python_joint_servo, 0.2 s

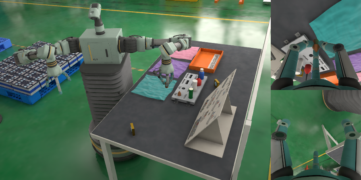R joints 98 44 -74 119 -124 134 118, 407 -195 166, 0 0 -100, 0 100 0, 142, tips 0 -82 147, 71 41 147, -71 41 147. L joints 98 99 -82 127 -128 129 -125, 269 478 108, 1 0 -100, -31 -95 0, 16, tips 0 17 147, 13 -8 146, -14 -8 147. Torso joints 251. Base. Camera 1561 570 990, -79 -19 -58, -17 98 -9
right.servo_j([1.703, 0.770, -1.296, 2.077, -2.164, 2.330, 2.065])
right.gripper.move(0.142)
right.move_thumb(0.000, -0.082, 0.147)
right.move_index(0.071, 0.041, 0.147)
right.move_middle(-0.071, 0.041, 0.147)
left.servo_j([1.702, 1.721, -1.422, 2.215, -2.233, 2.254, -2.190])
left.gripper.move(0.016)
left.move_thumb(0.000, 0.017, 0.147)
left.move_index(0.013, -0.008, 0.146)
left.move_middle(-0.014, -0.008, 0.147)
torso.move(0.251)
base.move(0.000, 0.000, 0.000)

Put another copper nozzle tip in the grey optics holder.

left.servo_j([1.642, 1.870, -1.367, 2.148, -2.265, 2.270, -2.418])
left.gripper.move(0.001)
left.move_thumb(0.000, 0.006, 0.142)
left.move_index(0.001, -0.001, 0.139)
left.move_middle(0.000, 0.001, 0.139)
